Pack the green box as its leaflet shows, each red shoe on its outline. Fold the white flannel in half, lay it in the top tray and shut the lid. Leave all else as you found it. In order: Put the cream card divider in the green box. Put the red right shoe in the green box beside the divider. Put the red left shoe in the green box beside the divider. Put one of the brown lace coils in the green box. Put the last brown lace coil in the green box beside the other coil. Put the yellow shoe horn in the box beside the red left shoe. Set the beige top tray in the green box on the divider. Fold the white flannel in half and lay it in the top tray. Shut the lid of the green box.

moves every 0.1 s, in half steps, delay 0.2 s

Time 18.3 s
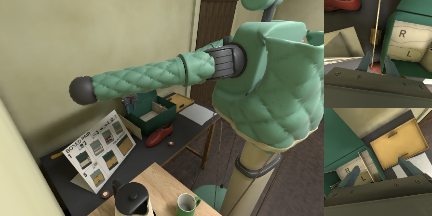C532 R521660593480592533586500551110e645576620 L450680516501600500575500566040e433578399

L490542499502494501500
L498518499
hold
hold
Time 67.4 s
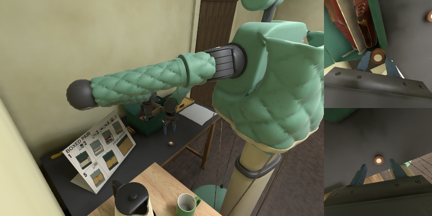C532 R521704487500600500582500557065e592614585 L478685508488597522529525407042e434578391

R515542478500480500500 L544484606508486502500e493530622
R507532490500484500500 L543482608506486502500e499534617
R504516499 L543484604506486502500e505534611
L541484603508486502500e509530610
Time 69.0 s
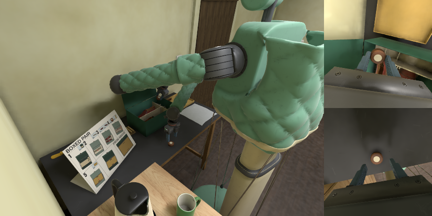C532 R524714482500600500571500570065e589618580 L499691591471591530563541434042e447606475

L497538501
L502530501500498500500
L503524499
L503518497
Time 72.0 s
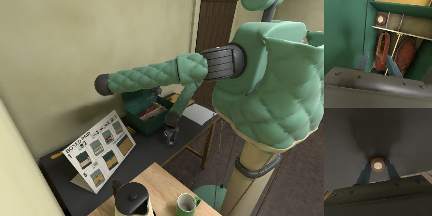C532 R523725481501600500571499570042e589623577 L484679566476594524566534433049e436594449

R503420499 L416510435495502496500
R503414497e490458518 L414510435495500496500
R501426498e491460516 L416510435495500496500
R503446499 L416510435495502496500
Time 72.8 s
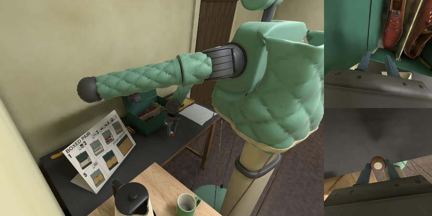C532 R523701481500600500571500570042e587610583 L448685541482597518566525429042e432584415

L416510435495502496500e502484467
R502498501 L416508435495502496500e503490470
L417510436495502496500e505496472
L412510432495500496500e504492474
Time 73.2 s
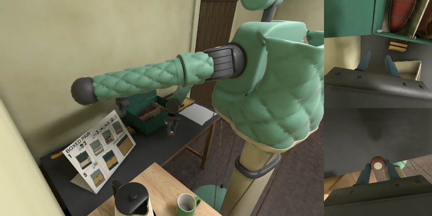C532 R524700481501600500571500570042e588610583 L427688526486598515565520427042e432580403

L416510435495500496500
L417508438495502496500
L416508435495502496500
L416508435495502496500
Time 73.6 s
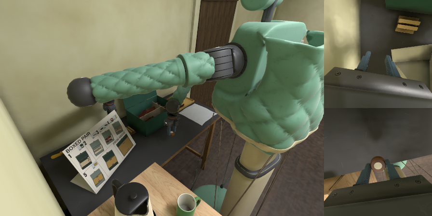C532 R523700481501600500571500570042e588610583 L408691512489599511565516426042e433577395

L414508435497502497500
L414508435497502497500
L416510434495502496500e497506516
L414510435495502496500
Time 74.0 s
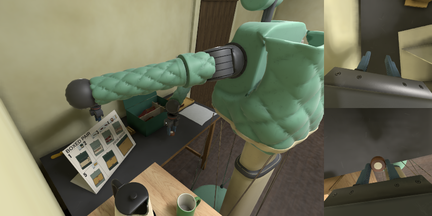C532 R523700481501600500571500570042e588610584 L389694498493599508564511424042e435577390

L415506437494502498500
L416510435494500498500
L417510436495500496500
L419514437495502496500
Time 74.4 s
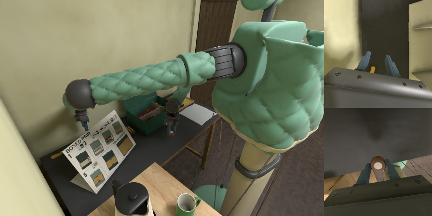C532 R523700481501600500571500570042e588610584 L370697485496600505563506423042e435577390

L420524435495502496500e494534559
L424532436496502499500
L431542440
L439554441
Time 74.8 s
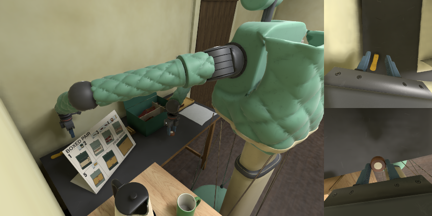C532 R523700481500600500571500570042e588610584 L352701471500600501563501422042e434581395

L456550454
L474538469
L490518484
L499504491
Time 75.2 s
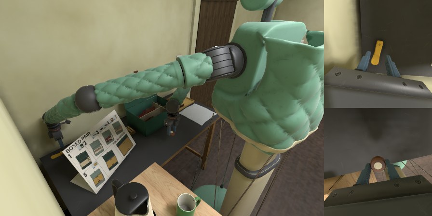C532 R523700481501600500571500570042e588610584 L338712459500600500562500422042e434590405

L503496497
L504494499498500499500
hold
hold
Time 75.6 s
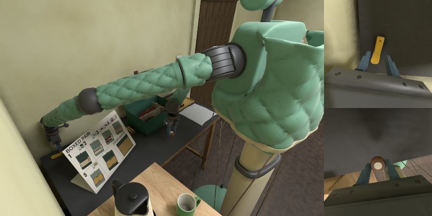C532 R523700481500600500571500570042e588610584 L336715457500600500562501422042e434593406

R502496501500498500500 L504498501
R502484507500494500500 L504506499
R501474517500492500500 L504518499
R497472530502490501500 L506534500
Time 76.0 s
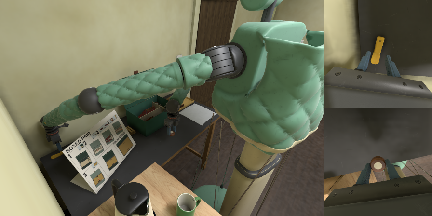C532 R523700482501600500571499570042e588610584 L336716457500600500562500422042e434594408

R496476539502486501500 L506542502502502501500
R495478549503478499500e502460520 L506538502
R492480558503472499500e502452521 L505526497499500502468
R488480572504468499500e508446528 L505510497
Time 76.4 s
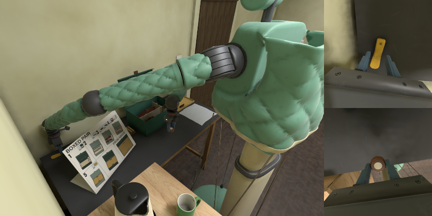C532 R522696487500600501565499576042e589605588 L336723458500600500562500421042e436600412

R487480586504464499500e516448530
R486478596504464499500e521446532
R486478603506464500500e524450531
R484480602506464502500e524450529
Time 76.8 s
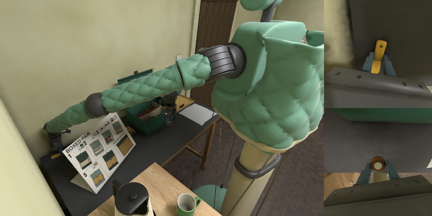C532 R520692500501600503549497587042e592593594 L336728457500600500562500421026e437603415

R484480602504464499500e523450526 L504490499
R482478601504464499500e521456521 L504480499
R481478605506464500500e526460523 L504464499
R484478604506464500500e524464518 L503440499e493482508
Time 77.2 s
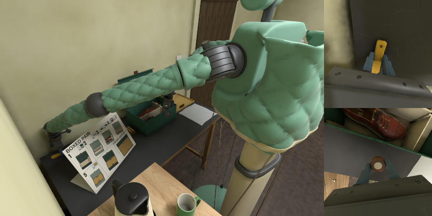C532 R516688525499600507520493598042e599581602 L336728457500600500562500421024e437603415

R484478604506464500500e522466515 L503422499e490468499
R487480601504464499500e521472513 L503412499e492466493
R484480602504464499500e521478513 L504412499
R482480601506462502500e514478509 L504428499
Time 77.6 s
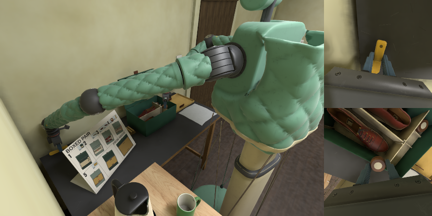C532 R511684547497599510493489599042e606571607 L336717457499600500562500421024e435594408

R485484594506464502500e511486506 L504454501
R486490584504464499500e509490505 L503476499
R488498572504466499500
R491506554504472499500
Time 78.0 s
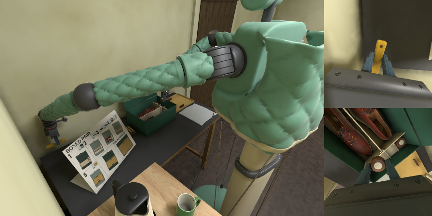C532 R508681569494599513467486593042e612565611 L336703458500600500562500421024e434585401

R493508542504478501500
R498534533503476503500
R500554527503472503500e488540492
R501572517503470503500e481548488
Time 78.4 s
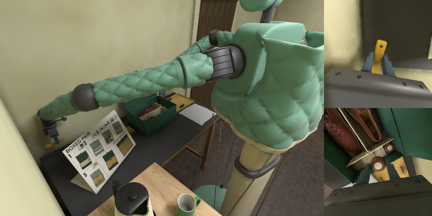C532 R505681581492599513450484585042e614564612 L336703457500600500562500421024e434585400

R498576506503472503500
R501568498502482501500
R501550498502490501500
R505534497 L504494499
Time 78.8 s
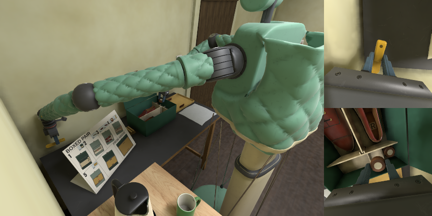C532 R504697585487598513432482571042e613572611 L336703457500600500562500421024e434585400

R504528499
R504520499e483526486
R504516499e481524486
R503508499e485516489
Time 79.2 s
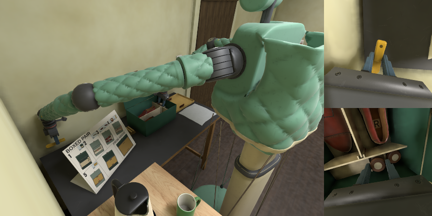C532 R504705585487598513429481568042e612579609 L336703457500600500562500421024e434585400

hold
hold
hold
hold
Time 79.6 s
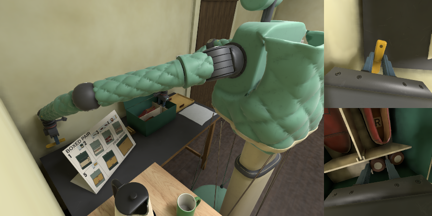C532 R504709585486598513429481568042e611581609 L336703457500600500562500421024e434585400

hold
L504492499
hold
hold
hold
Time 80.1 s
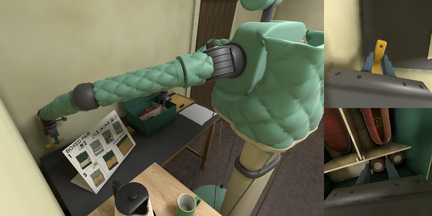C532 R504708585487598513429481568042e611580609 L336703457500600500562500421024e434585400

R503498499500500500510
R503496499500500500507
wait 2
R504488499 L509486497500498500500
R508472496 L522472497500496500500
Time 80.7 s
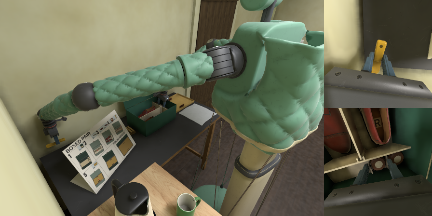C532 R504708585487598513429481568049e611580609 L336703457500600500562500421024e434585400

R508452494 L539452496500490500500
R511438493e501470504 L556432497500484500500
R512426495498500499500e501462504 L569416495500480500500
R513418498497500497500e503460505 L575410494501480498500
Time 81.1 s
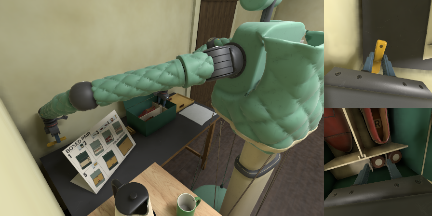C532 R505704585487598513429481568049e613577610 L340698457500600500565500424024e434581393

R524428510495500496500e514468509 L575410496501478498500
R545458525495500496500e531480516 L575412496501478498500
R569490541495500494477e546494519 L574408498501478498500e518478449
R587514551495500494500e558510521 L576410497499478497500
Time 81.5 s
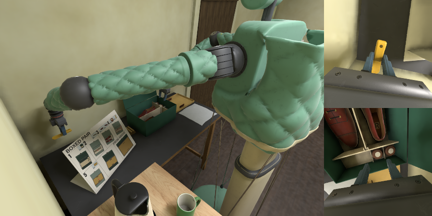C532 R508688585488599511429484568049e617566613 L355681456499600500575501434024e438568376

R593520557495500496500e565512519 L579408502501478498500
R601532557495500494500e570518518 L586418506500476500500e517478466
R601526557495500494500e569516515 L590428520500474500500
R598530554495500494500e567520513 L597452533499474497500
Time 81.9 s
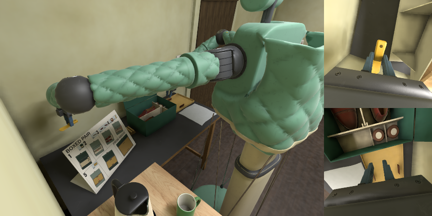C532 R524689595492599508428488569026e632565618 L370663456499600500585500447024e445562361

R595528557495500494500e560512511 L596464547501474498500
R592536552494500494500e556522507 L593488559501474498500
R577548543495500494500e560558502 L592504567501476498500
R552568529495500494500e537578495 L590510573501478498500
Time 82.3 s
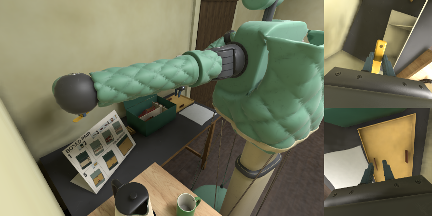C532 R545696607495600504428494569026e649566621 L390651462499600500593501464024e448559355

R530576512495500496500e499570491 L588516572500478500500
R513562504497500497500 L588520574500478500500
R503532499 L585518571500478500500
R501514496 L588518572501478498500
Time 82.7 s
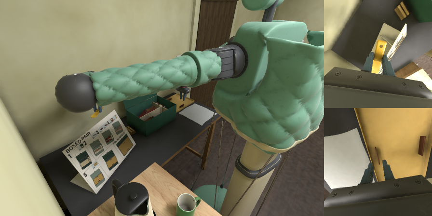C532 R556710614499600500428499569026e658578621 L408654477500600500598500481024e445561361

L589516570500478500500
L589514570500478500500
L588516572500478500500
L586518571501480498500
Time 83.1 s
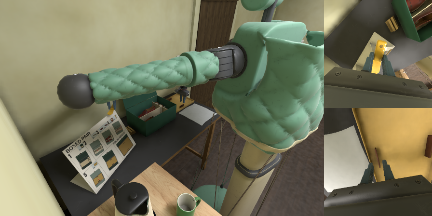C532 R556715614500600500428500569026e657581621 L424658491500600499600500495024e440565372

L586518573502480501500e474528588
L585516571502478501500
R503496499 L585514571500478500500
L589518570500478500500
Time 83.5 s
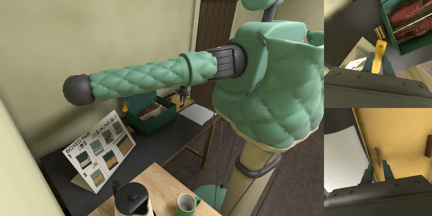C532 R557714614500600500428500569026e657581621 L442662506500600499599500511024e435571387

L588518572500478500500
L588516572500478500500e491538608
L588516572500478500500e495536610
L585516571502480501500
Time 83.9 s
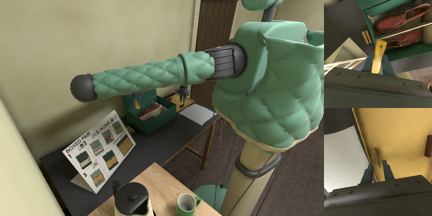C532 R557714614500600500428500569026e657581621 L462667524500600499596500530024e432578405

L586518571503480499500
L586518571500478500500
L586518571500478500500e516540614
L586516571500478500500
